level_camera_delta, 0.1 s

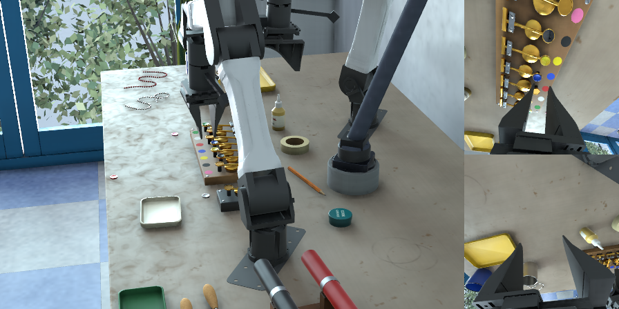R 133 590 1759, -6 100 -2, 17 -1 -98, 75. L -68 650 1482, -2 100 8, -97 0 -26, 26. Camera 705, -1 43 90, 100 3 0

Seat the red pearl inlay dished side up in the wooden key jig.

R500500500500500500500 L473497488503495501500
